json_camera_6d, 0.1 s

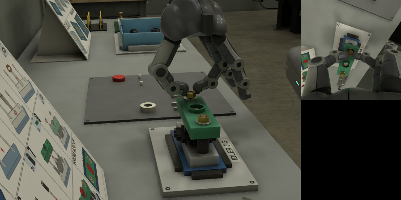R 76 -15 782, 2 94 35, 94 -14 31, 9, tips 0 -19 158, 30 107 171, 0 14 160, -30 94 176. Camera 1231, -2 -94 -35
{"arm": {"position": [0.076, -0.015, 0.782], "rotation": [-0.339, -0.321, 0.884, 0.940, -0.140, 0.310], "gripper": 0.009, "thumb": [0.000, -0.019, 0.158], "index": [0.030, 0.107, 0.171], "middle": [0.000, 0.014, 0.160], "ring": [-0.030, 0.094, 0.176]}}

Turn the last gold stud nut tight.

{"arm": {"position": [0.076, -0.015, 0.782], "rotation": [-0.412, -0.309, 0.857, 0.911, -0.164, 0.379], "gripper": 0.010, "thumb": [0.000, -0.020, 0.158], "index": [0.030, 0.106, 0.171], "middle": [0.000, 0.015, 0.160], "ring": [-0.030, 0.096, 0.176]}}
